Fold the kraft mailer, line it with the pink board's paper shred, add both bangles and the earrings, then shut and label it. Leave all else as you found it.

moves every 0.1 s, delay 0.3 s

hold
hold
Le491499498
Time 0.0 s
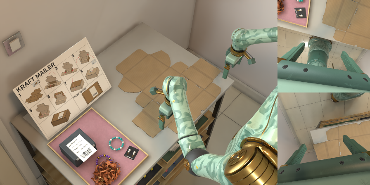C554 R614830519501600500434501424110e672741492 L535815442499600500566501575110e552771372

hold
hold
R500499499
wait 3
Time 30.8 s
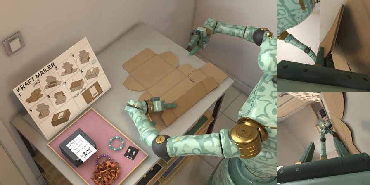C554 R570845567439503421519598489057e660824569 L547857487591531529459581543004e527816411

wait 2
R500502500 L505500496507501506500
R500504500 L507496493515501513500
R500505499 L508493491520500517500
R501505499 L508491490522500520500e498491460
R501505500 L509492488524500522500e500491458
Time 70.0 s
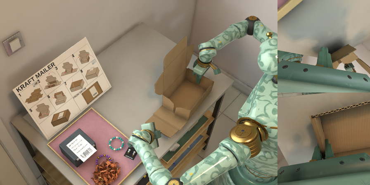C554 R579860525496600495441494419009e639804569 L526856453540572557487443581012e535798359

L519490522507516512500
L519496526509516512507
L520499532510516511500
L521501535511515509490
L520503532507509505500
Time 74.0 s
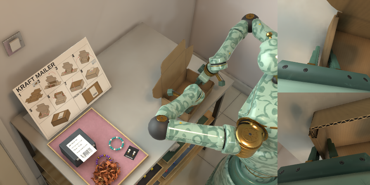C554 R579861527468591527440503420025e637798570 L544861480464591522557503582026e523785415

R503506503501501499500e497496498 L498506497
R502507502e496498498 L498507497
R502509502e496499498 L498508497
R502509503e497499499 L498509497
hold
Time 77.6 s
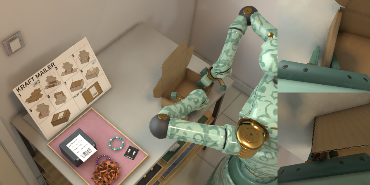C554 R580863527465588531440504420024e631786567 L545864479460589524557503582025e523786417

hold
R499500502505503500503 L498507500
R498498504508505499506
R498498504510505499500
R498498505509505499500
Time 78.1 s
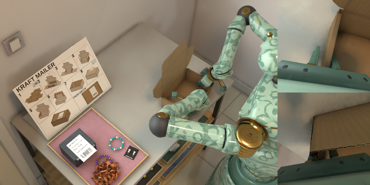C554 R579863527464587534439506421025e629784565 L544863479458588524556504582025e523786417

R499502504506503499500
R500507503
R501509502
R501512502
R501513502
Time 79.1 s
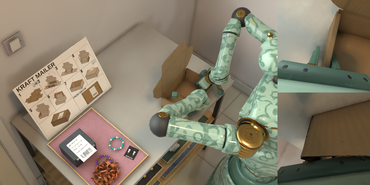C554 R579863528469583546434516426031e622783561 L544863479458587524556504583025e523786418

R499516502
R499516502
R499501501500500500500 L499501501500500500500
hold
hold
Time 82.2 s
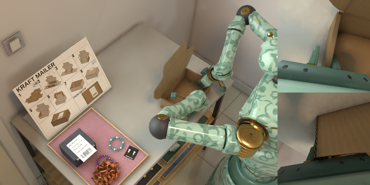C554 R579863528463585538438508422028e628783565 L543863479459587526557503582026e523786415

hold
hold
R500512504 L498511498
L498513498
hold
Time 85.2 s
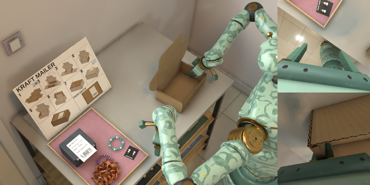C554 R569862543462589527442500419009e639783571 L526834422500600500536500593096e540781351

hold
hold
hold
hold
hold
L500500500
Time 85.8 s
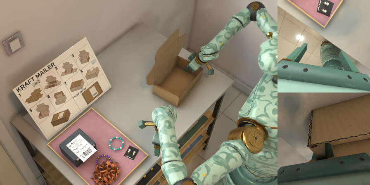C554 R566862549463589528441500419009e641784572 L526834422500600500536500593096e540781352

R501500499
L500500500
L500500500
R500500500
hold
B502506498
B506518495
L498501499500500500500 B511530491
B515540488
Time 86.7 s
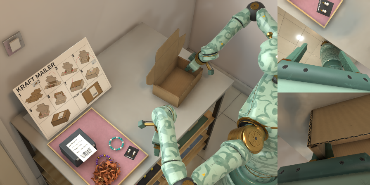C554 R567862549462589528441500419009e641784572 L525834422500600500536500593096e540781352

B518548486
B520554484
B521557482
L500500499 B522558482
B521555484
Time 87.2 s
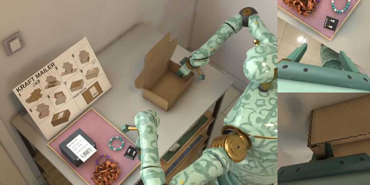C554 R551862539464589529437500422009e626784558 L504834415499600500540501592096e514780344

B518550485
B515542487
B511531491
B507520495
hold
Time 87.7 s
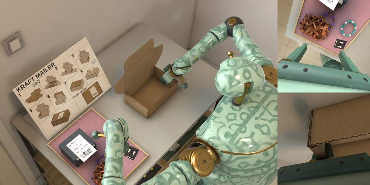C554 R532862529466588532433501426009e608784544 L477835407500600500546500589096e484780336

hold
hold
hold
hold
hold
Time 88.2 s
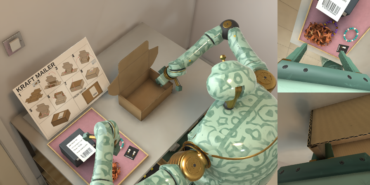C554 R529862527466588532432500427009e605784541 L473834406499600500546501589096e479780335

hold
L497515489
L495530479
L496538482
L499541491
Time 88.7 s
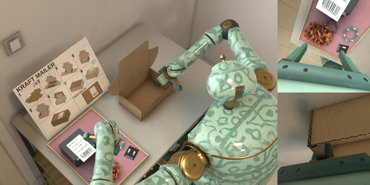C554 R528862527466588532432500427009e605784541 L472837405499600500546501589096e480782333

L500540497
L500537499501500500500
L500530500
L501522500
L501511500
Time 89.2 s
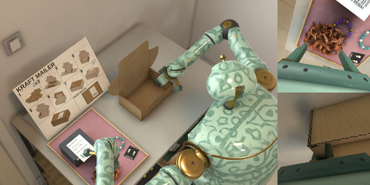C554 R528862527466588532432500427009e605784541 L471859400500600500546500589096e481788330

L500503500
hold
hold
L500501499500500500490
L500501499500500500490
L500501500500500500490
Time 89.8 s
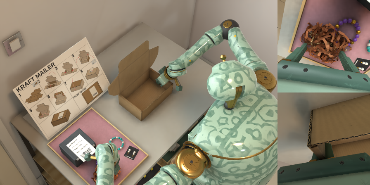C554 R529862527466588532432500427009e605784541 L471864400500600500546500589096e481788331

L501502500500500500490
L501502499499500499490
L500501499499500499490
L500502499500500500490
L500502499500500500490
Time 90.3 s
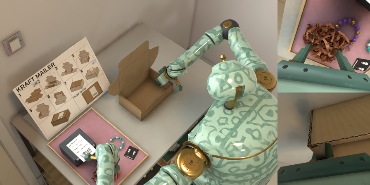C554 R529862527466588532432500427009e605784541 L471864400499600501546500589070e481788331

L500502499500499500490
L500502500500499500490
L500502500500500500490
L500502499499500499490
L500502499499500499490
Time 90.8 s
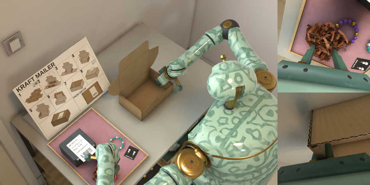C554 R529862527466588532432500427009e605784541 L471864400499600501546500589049e481788331

L500502499500500500490
L500503499500500500490
L500503499500500500490
L500503499500500500490
L500503499500500500490
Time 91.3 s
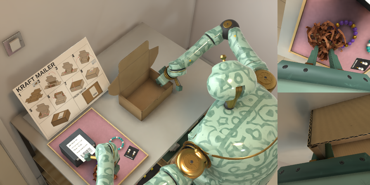C554 R529862527466588532432500427009e605784541 L471864400499600500546500589025e481788331

L500503499499500499492
L500502499499500499493
hold
hold
hold
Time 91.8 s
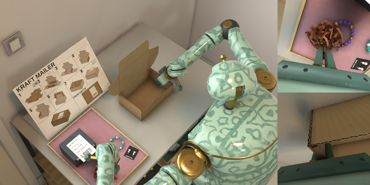C554 R529862527466588532432500427009e605784541 L471864400500600500546500589008e481788331

hold
hold
hold
hold
hold
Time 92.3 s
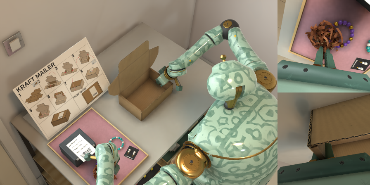C554 R529862527466588532432500427009e605784541 L471864400500600500546500589007e481788331

hold
hold
hold
hold
hold
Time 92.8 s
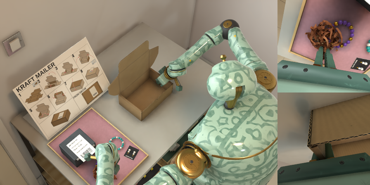C554 R529862527466588532432500427009e605784541 L471864400500600500546500589007e481788331

hold
hold
hold
hold
hold
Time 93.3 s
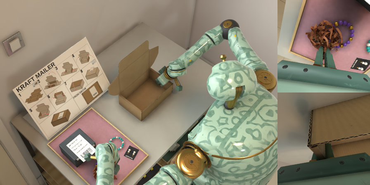C554 R529862527466588532432500427009e605784541 L471864400500600500546500589007e481788331

hold
hold
hold
hold
hold
hold
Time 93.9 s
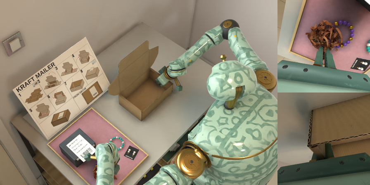C554 R529862527466588532432500427009e605784541 L471864400500600500546500589007e481788331

hold
hold
hold
hold
hold
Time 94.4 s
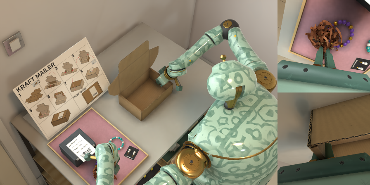C554 R529862527466588532432500427009e605784541 L471864400500600500546500589007e481788331

hold
L500501499
L500495499
L500486499
L500472500
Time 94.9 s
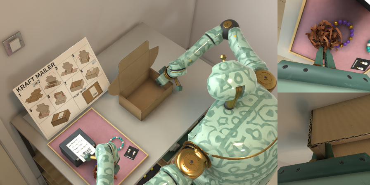C554 R529862527466588532432500427009e605784541 L471864400500600500546500589007e481788331

L500459500
L501455500
L501454500500500500495
L500454500
L500454500
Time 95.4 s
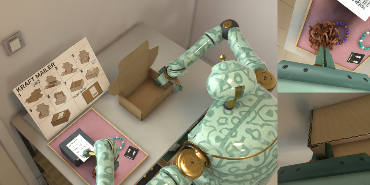C554 R528862527466588532432500427009e605784541 L471850400500600500546500589004e483787328

L500457500
L501474500
L501491500
hold
hold
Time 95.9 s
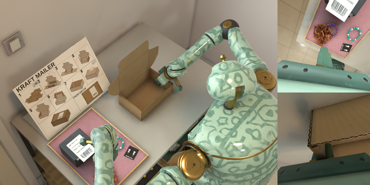C554 R528862527466588532432500427009e605784541 L471827400499600501546499589000e482784329

hold
hold
hold
hold
hold
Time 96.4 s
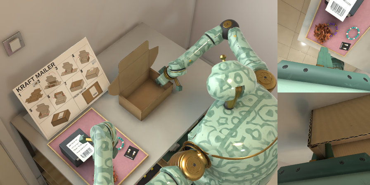C554 R528862527466588532432500427009e605784541 L471826399500600500546500589000e482783329

hold
hold
hold
hold
hold
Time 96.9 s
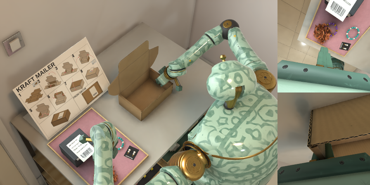C554 R529862527466588532432500427009e605784541 L471826399500600500546500589000e482783329

hold
hold
hold
hold
hold
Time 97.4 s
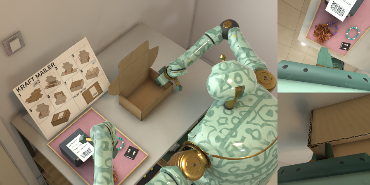C554 R528862527466588532432500427009e605784541 L471826399500600500546500589000e482783329

hold
hold
hold
hold
hold
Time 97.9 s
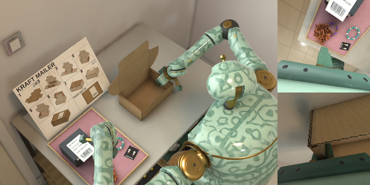C554 R528862527466588532432500427009e605784541 L471826399500600500546500589000e482783329

hold
hold
hold
hold
L491506503500500500540
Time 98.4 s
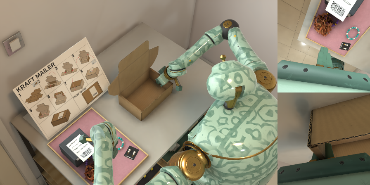C554 R528862527466588532432500427009e605784541 L471826399500600500546500589000e482783329

L483512506500500500540
L480514508500500500540
L481513507500500501540
L488508504500500501540
L496502501501500500535
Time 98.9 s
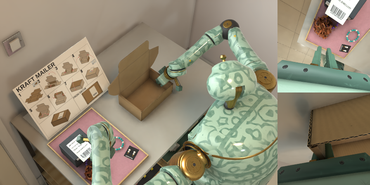C554 R529862527466588532432500427009e605784541 L466830401500600500546500589040e480783332

hold
hold
hold
L500502500501483500496
L499504499502466500492
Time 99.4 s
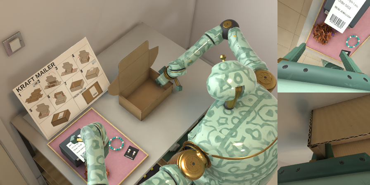C554 R528862527466588532432500427009e605784541 L462833403500600501546499589104e480783333

L498504499503460500500
L498504499503460499497
L498504499503461499500
L498504499503461499496
L498505499503460500500
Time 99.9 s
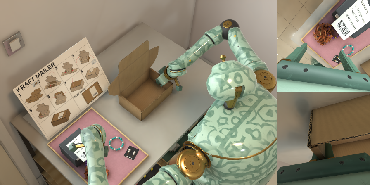C554 R528862527466588532432500427009e605784541 L461834403499600504499496600093e481785331

L498505498503460500496
L498504498503460499500
L498504498503460499497
L497504499503461499500
L498504499503460499496
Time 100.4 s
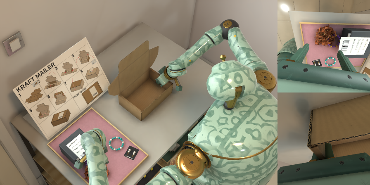C554 R528862527466588532432500427009e605784541 L460837402496600508430492571086e483786328

L498504498502460500500
L498507498502463500500
L497522500502477500500
L497539501
L498545502
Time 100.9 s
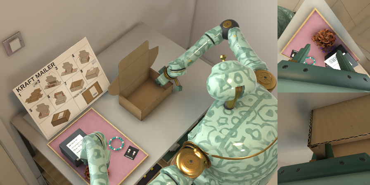C554 R528862527466588532432500427009e605784541 L458840401492599508400491504079e483787327

L499543502e493502506
L499534501
L499523500
L501513500500500500500
hold
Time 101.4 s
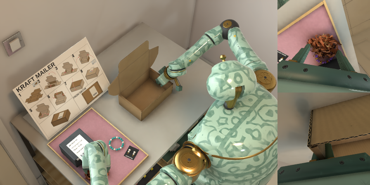C554 R529862527466588532432500427009e605784541 L457860402491599508401492490079e481789330

L500504499
hold
hold
hold
hold
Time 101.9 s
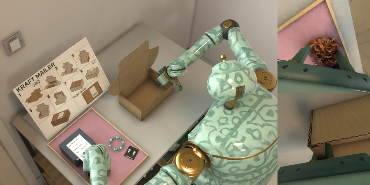C554 R529862527466588532432500427009e605784541 L457864402491599508401492490079e481789331

hold
L499503499500500501490
L499502499500500501490
L499501499500500501490
L499502499499501501490
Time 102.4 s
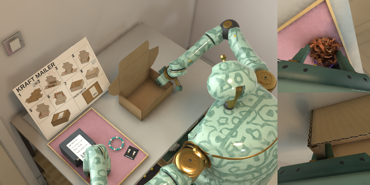C554 R529862527466588532432500427009e605784541 L457864402492599509401492490079e481789331

L499502500499501501490
L499502500500500500490
L499502499500500500490
L500502499500500501490
L500502499500500501490
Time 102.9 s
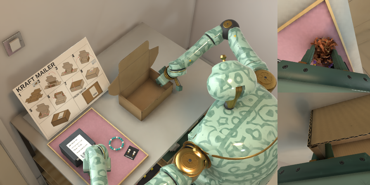C554 R529862527466588532432500427009e605784541 L457864402491599508401492490050e481789331

L499502499499500500490
L499502500499500500490
L499502500500501501490
L500502499500501501490
L500502499500500500490
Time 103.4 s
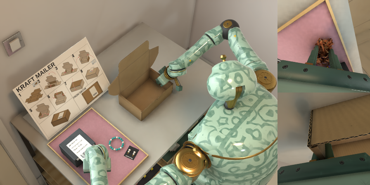C554 R529862527466588532432500427009e605784541 L457864402491599508401492490023e481789331

L499502500500500500493
L499502500500500500493
L500503499499500500495
hold
hold
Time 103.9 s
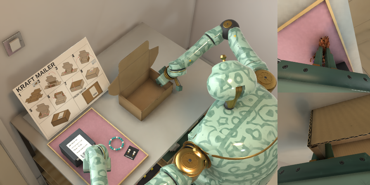C554 R529862527466588532432500427009e605784541 L457864402491599509401492490009e481789331

hold
hold
L504500495
L509496491
L514494489500501500490
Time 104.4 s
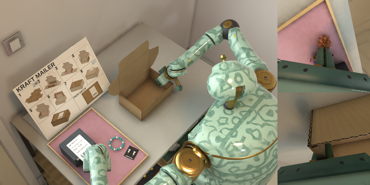C554 R529862527466588532432500427009e605784541 L457863402491599508401492490005e481789331

L518493488
L520492488
L520492489
L512495494
L504498498
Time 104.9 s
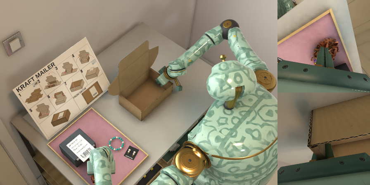C554 R529862527466588532432500427009e605784541 L464861397491599508401491490002e487790323

hold
hold
hold
hold
L500498500
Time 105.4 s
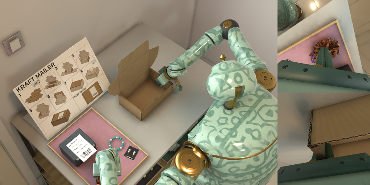C554 R529862527466588532432500427009e605784541 L468859395491599508401492490000e489790321

L500489502
L500480504
L500476506
L500476506
L500476505
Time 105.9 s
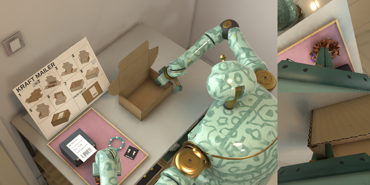C554 R528862527466588532432500427009e605784541 L468856396491599508401492490000e489790322

L500476505
L500476506
L500478506
L500487503
hold
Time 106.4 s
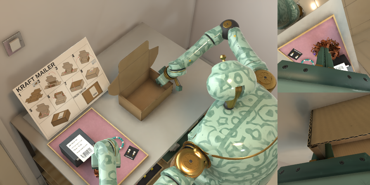C554 R528862527466588532432500427009e605784541 L468842399491599508401492490000e487788324

L500499500
hold
hold
hold
hold
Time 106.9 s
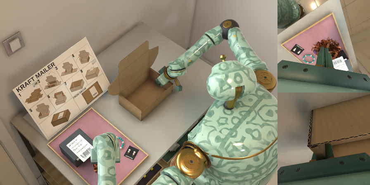C554 R528862527466588532432500427009e605784541 L468838400491599508401492490000e486788325

hold
R500500500500500500510 L515499516500505500500
R500500500500500500519 L530498533500510500500
L536498539500513500500e475488533
R502496499 L536498538500513500500e476485539
